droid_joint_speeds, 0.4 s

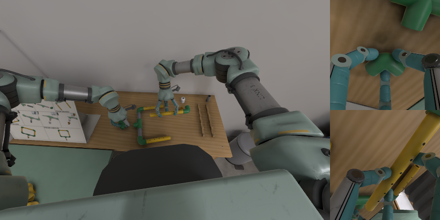R joints 92 12 -115 74 -94 96 26, 488 -67 74, -33 -4 -94, -94 1 33, 56, tips 0 3 140, 42 31 147, -42 33 146. L joints 96 35 -127 105 -113 66 -80, 465 200 19, 0 0 -100, -67 -74 0, 27, tips 0 22 145, 18 -10 145, -19 -11 146. Torso joints 376. Base. Head -7 53. Camera 101 -8 602, 60 -7 -80, -12 -99 0

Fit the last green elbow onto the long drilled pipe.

[0.00, 0.00, 0.00, 0.00, 0.00, 0.00, 0.00, 0.71, 0.000, 0.000, 0.000, 0.000, 0.000, 0.000, 0.000, 0.000, 0.000, 0.18, 0.03, 0.04, 0.11, 0.09, 0.15, 0.04, 0.91, 0.000, 0.000, 0.000, 0.000, 0.000, 0.000, 0.000, 0.000, 0.000, 0.000, 0.000, 0.000, 0.000, 0.00, 0.00]
